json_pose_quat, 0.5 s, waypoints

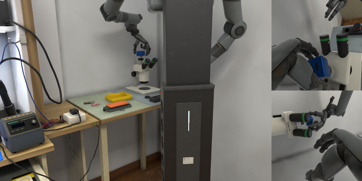R 429 -6 961, 90 -21 -38, 43 60 68, 60, tips 16 8 124, 27 85 125, 6 85 125, -13 40 66. L 610 181 1038, 3 14 -99, 18 97 14, 71, tips 17 -4 124, 28 -91 124, 6 -92 124, -13 -41 61. Base. Camera -1078 251 1178, 97 -2 -24, -2 -100 -2
{"right": {"position": [0.429, -0.006, 0.961], "rotation": [0.532, 0.418, 0.718, 0.162], "gripper": 0.060, "thumb": [0.016, 0.008, 0.124], "index": [0.027, 0.085, 0.125], "middle": [0.006, 0.085, 0.125], "ring": [-0.013, 0.040, 0.066]}, "left": {"position": [0.610, 0.181, 1.038], "rotation": [0.010, 0.094, 0.993, 0.072], "gripper": 0.071, "thumb": [0.017, -0.004, 0.124], "index": [0.028, -0.091, 0.124], "middle": [0.006, -0.092, 0.124], "ring": [-0.013, -0.041, 0.061]}, "base": [0.000, 0.000, 0.000]}

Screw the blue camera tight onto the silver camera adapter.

{"right": {"position": [0.428, -0.005, 0.961], "thumb": [0.017, 0.008, 0.124]}, "left": {"position": [0.609, 0.180, 1.039], "rotation": [-0.022, -0.412, 0.909, 0.059], "gripper": 0.073, "thumb": [0.017, -0.002, 0.124], "middle": [0.006, -0.092, 0.125], "ring": [-0.013, -0.040, 0.066]}}
